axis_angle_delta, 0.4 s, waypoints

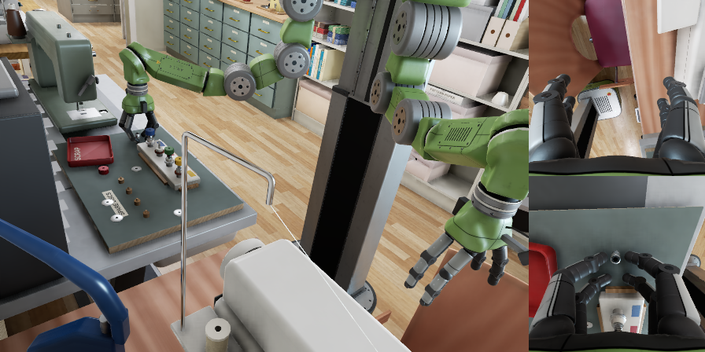R 463 -443 33, 0 -1 -100, -100 2 0, 23, tips 18 -20 146, 18 19 146, -18 16 145, -18 -16 145. L 332 526 181, 0 0 -100, 96 -28 0, 126, tips 18 74 147, 18 -74 147, -18 -74 147, -18 74 147. Base. Camera 904 660 625, -58 -63 -52, -78 61 12

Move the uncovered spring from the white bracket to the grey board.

right position: 0.0 0.0 0.0; rotation: 0.96 0.27 0.09 0.2; gripper: 1.7; thumb: 0.0 0.5 -0.2; index: 0.0 -0.8 -0.3; middle: 0.0 -0.8 -0.2; ring: 0.0 0.8 -0.2
left position: 0.0 0.0 0.0
base: 0.0 0.0 0.0
